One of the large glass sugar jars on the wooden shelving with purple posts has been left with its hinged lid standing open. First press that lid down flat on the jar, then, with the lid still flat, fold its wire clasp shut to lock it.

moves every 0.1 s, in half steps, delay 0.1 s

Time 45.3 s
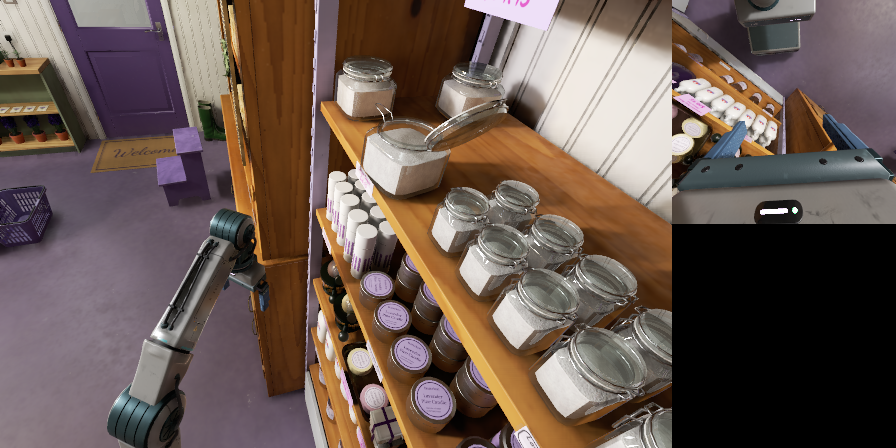C542 R456680378500600500411500546110e430665306

hold
R500498500
R500490500e500490500
R500482500e500480500
R500472500e499470498
R500464500e500462500
R500454500e501456502
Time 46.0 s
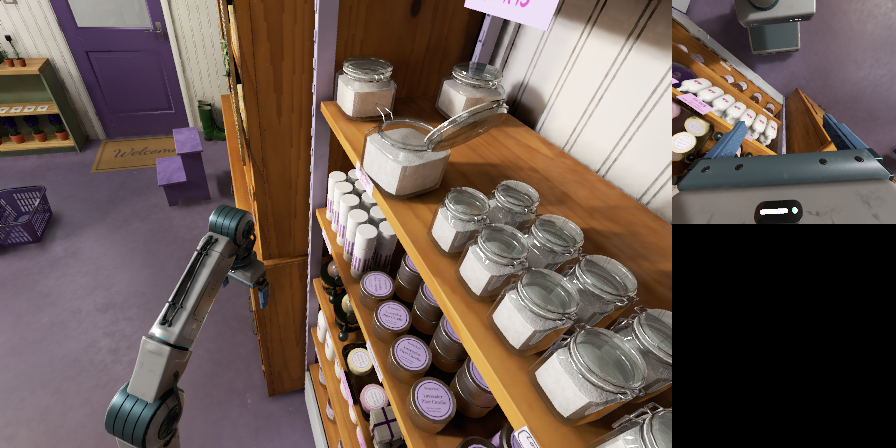C542 R456675378500600500411500546110e430660306

R500448500e502456506
R500446500e503458507
R500452500e502458504
R502456499e500456500
R502458499e499456498
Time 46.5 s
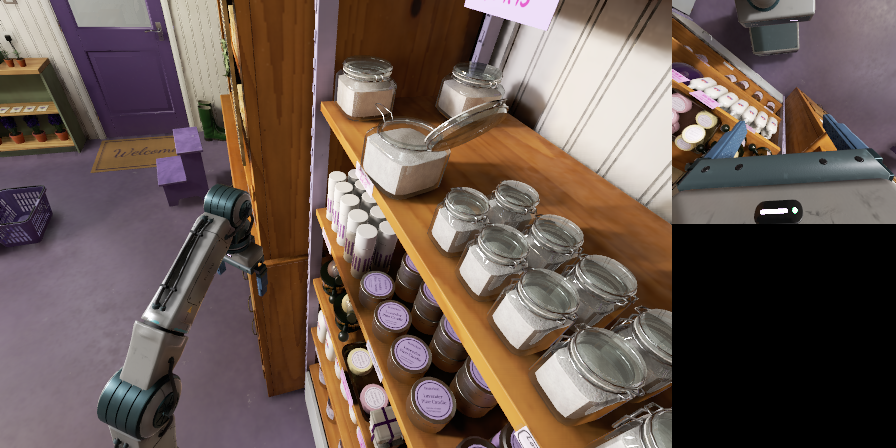C542 R456662378500600500411500546110e430649307

R500456500e500456500
R500458500e499456498
R500456500e500456500
R500454500e501456502
R500456500e500456500
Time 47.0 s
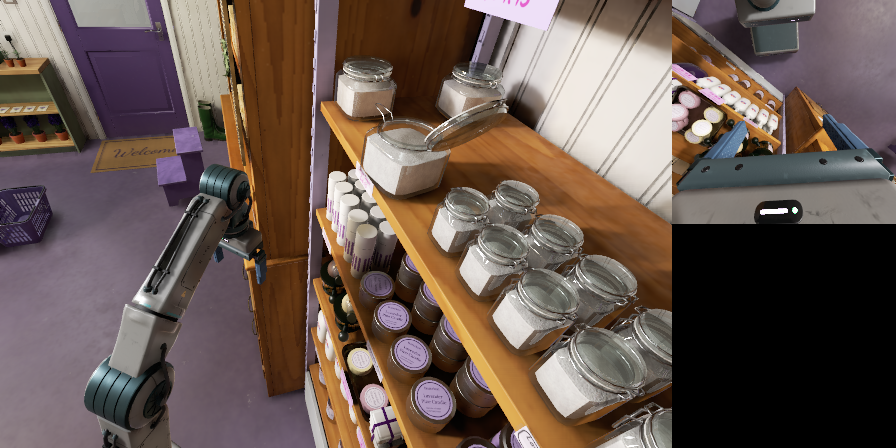C542 R456651378500600500411500546110e430638307

R500458500e499456498
R500456500e499456498
R500454500e500456500
R500456500e500456500
R500458500e500456500
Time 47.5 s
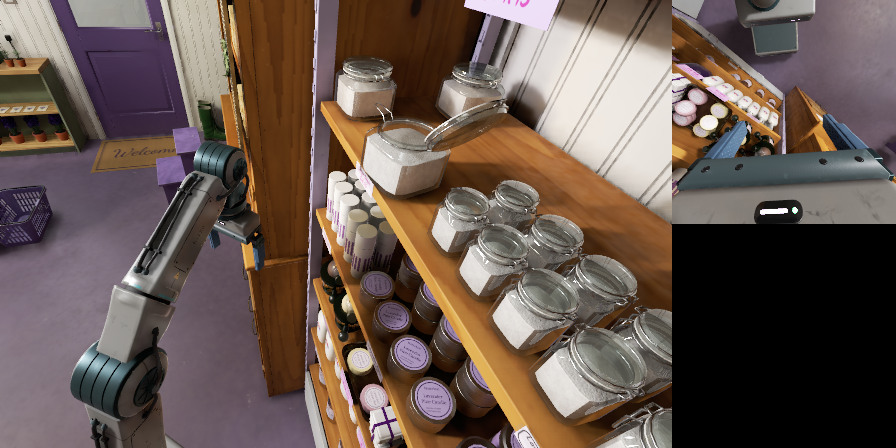C542 R456639378500600500411500546110e430626307

R500456500e500456500
R500456500e500456500
R500458500e499456498
R500456500e499456498
R500456500e499454498
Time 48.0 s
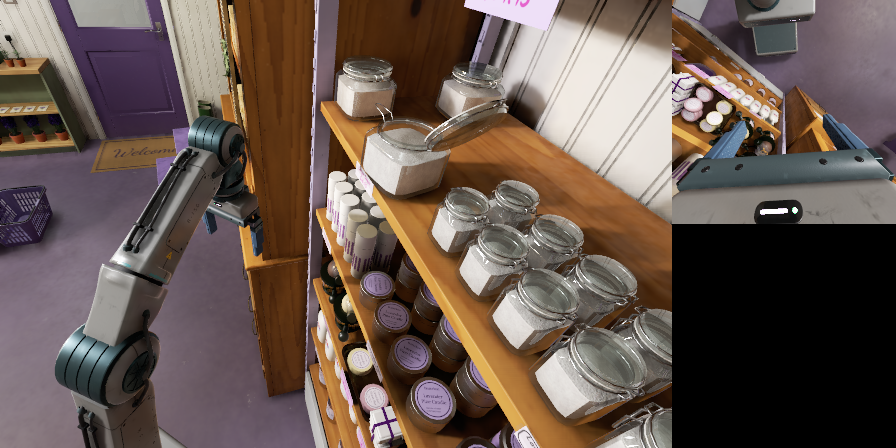C542 R456629378500600500411500546110e430615307

R500454500e500454500
R500454500e500454500
R500456500e499454498
R502462499e498454494
R502472499e496458491
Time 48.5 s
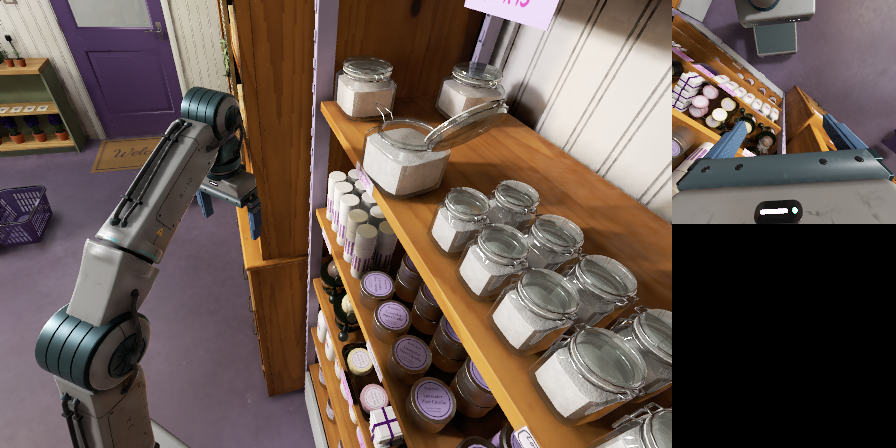C542 R456616378500600500411500546110e430603307

R499480498e498472494
Re499488498
hold
hold
hold
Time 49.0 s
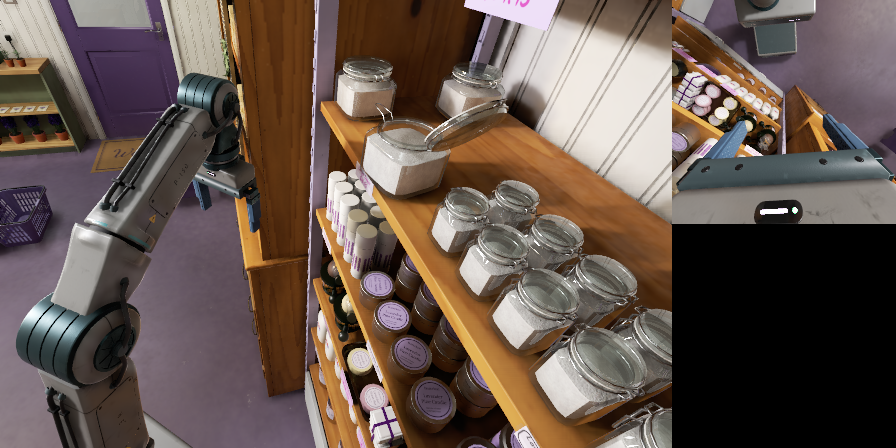C542 R456614378500600500411500546110e430599306

R509488496507488495500
R520476490515476489500
R527462482522464485500
R533456480525456477500
R535454481525452470500
R535452479521452467500
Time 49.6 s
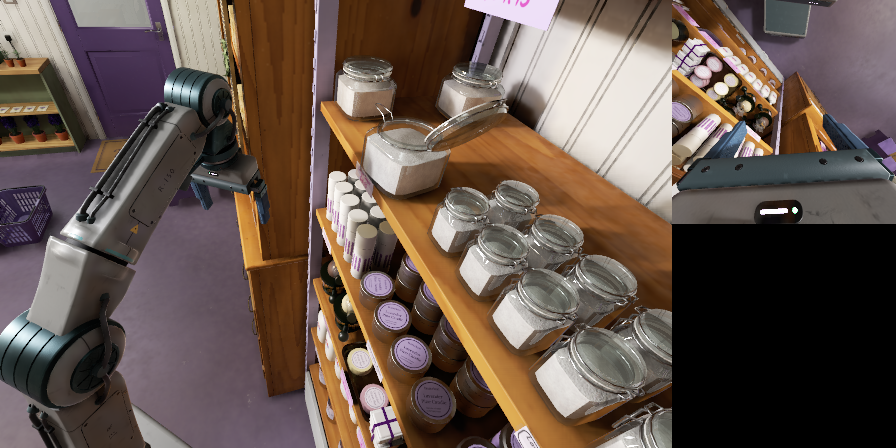C542 R462607375511598517402508521110e426597295

R533450476518454465500
R531450476514456462500
R527452476513458458500
R524452475510458455500
R523450473506462452500
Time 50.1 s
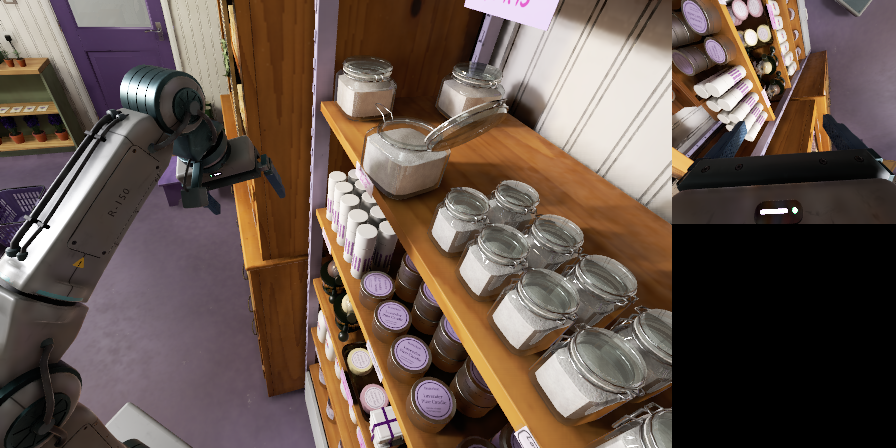C542 R470594369531587539409540485110e420597281

R526450474504464451500
R527452476499466451500
R529452475496470448500
R531450476495472446500
R533450476492474445500
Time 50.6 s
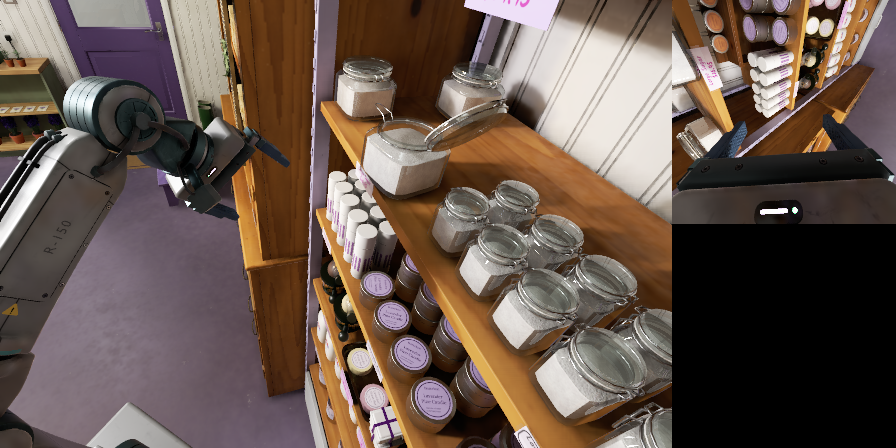C542 R476582362552568551444573461110e416598270

R538450476488478444500
R540452477485482443500
R544452480483484444500
R545452479482488445500
R545452479479490444500
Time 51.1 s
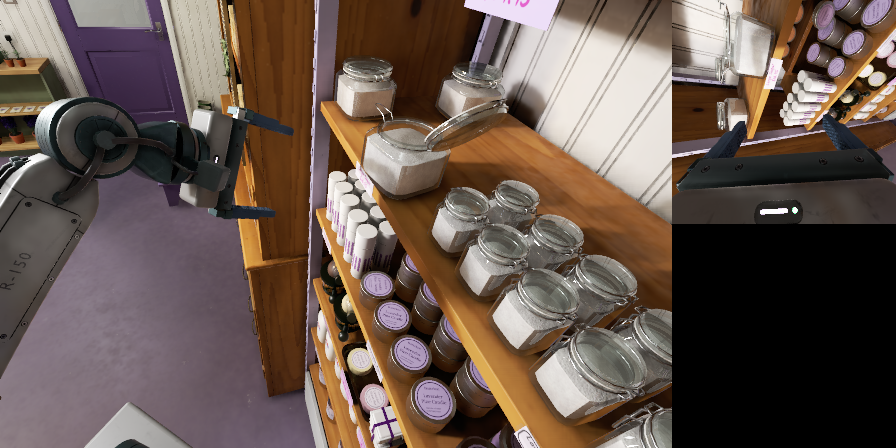C542 R486569356570544556492583445110e415600263

R544452480477492445500
R541452479475496445500
R540452477475500443500
R535454475473502444500
R531454474472504449500
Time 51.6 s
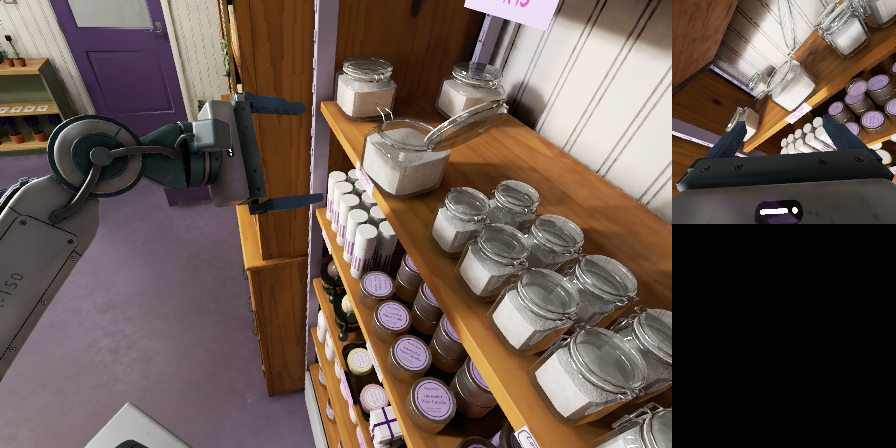C542 R498556350584515552535559427110e413601259

R525460477475506456500
R520470485481506465500
R510484492490504480500
hold
R499498498500500500500
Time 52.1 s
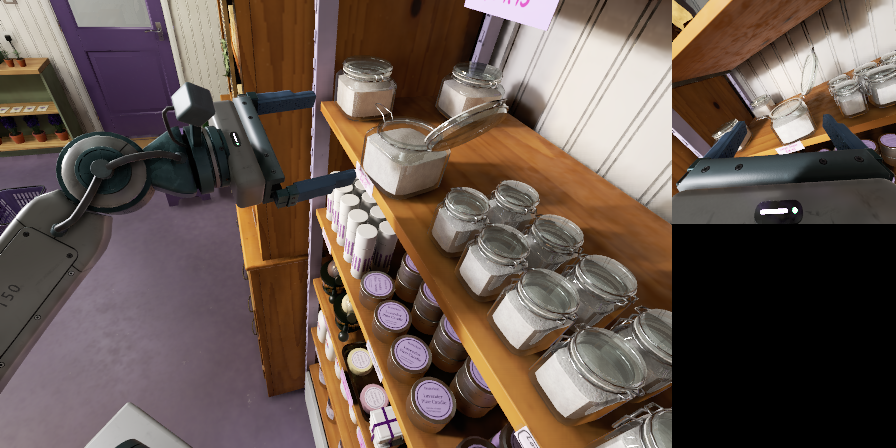C542 R502549346588500547544538418110e412601258

hold
hold
R534492488500498500460
R567482474500496500460
R588476466500496500460
R586476467500496500474
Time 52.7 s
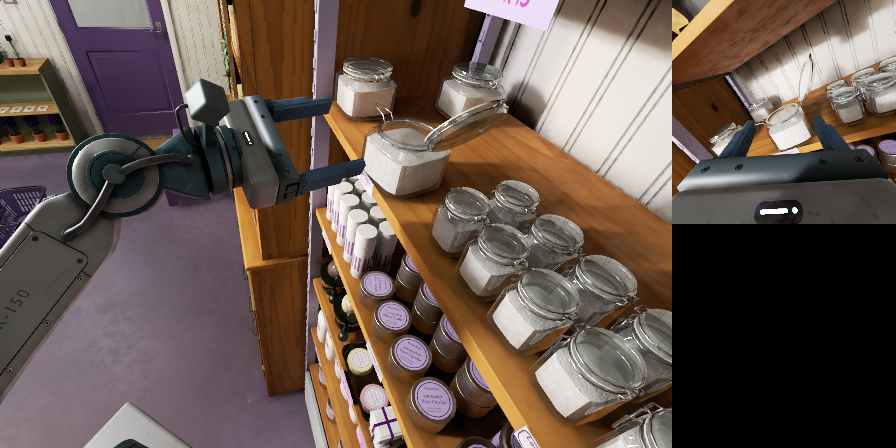C542 R510547343587500549545538419059e417600260

R580476467500496500500
R580478474502496499500
R578486494
R569496519
R555500534
